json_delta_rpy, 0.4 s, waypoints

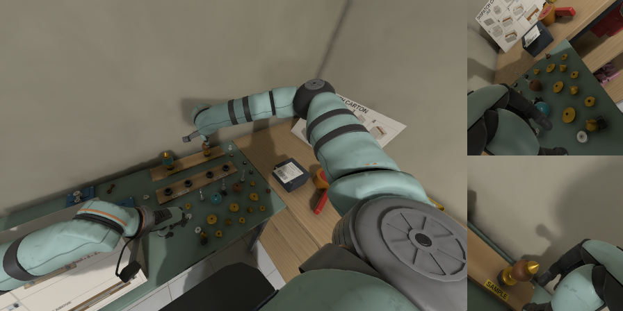R 597 -209 172, -2 -13 -99, 99 -16 0, 14, tips 13 21 104, 13 58 105, 6 37 62. L 318 -3 155, -1 1 -100, -25 97 1, 14, tips 13 -21 104, 13 -58 105, 6 -37 62. Base. Head -30 41. Camera 121 -42 613, 58 -38 -72, -49 -87 5

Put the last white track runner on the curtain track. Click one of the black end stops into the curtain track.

{"right": {"position": {"x": 50.3, "y": -104.2, "z": -57.6}, "rotation": {"roll": -2.9, "pitch": 0.0, "yaw": -0.4}, "thumb": {"thumb_x": -0.2, "thumb_y": -0.8, "thumb_z": 0.1}, "index": {"index_x": 0.3, "index_y": -0.5, "index_z": 0.1}, "middle": {"middle_x": 0.0, "middle_y": 0.0, "middle_z": -0.4}}, "left": {"position": {"x": -25.4, "y": -57.6, "z": -92.3}, "rotation": {"roll": -0.4, "pitch": -0.4, "yaw": -16.6}, "thumb": {"thumb_x": 0.0, "thumb_y": 0.2, "thumb_z": 0.0}, "index": {"index_x": -0.2, "index_y": 0.7, "index_z": -0.1}, "middle": {"middle_x": 0.0, "middle_y": -0.1, "middle_z": -0.8}}, "base": {"forward": 0.0, "left": -0.4, "turn_left": 0.0}, "head": {"pan": 0.1, "tilt": 0.0}}
